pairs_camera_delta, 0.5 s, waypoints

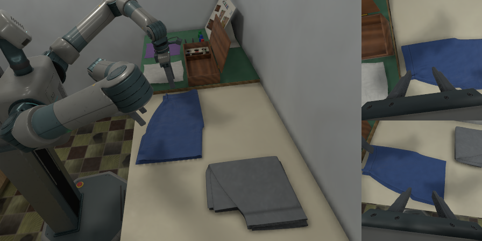R -160 -17 1075, 51 64 58, 6 65 -76, 70. L -42 -194 1263, 24 74 63, 6 64 -77, 70. Base. Camera 810, -10 -76 -64

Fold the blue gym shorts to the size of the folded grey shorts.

R: position x=+17 y=-61 z=+75 rotation rx=-1.7 ry=-1.4 rz=+2.1 grip=-3 | L: position x=+44 y=-20 z=+23 rotation rx=-2.2 ry=-2.2 rz=+3.0 grip=-3 | base forward=+0 left=+0 turn_left=+0.0
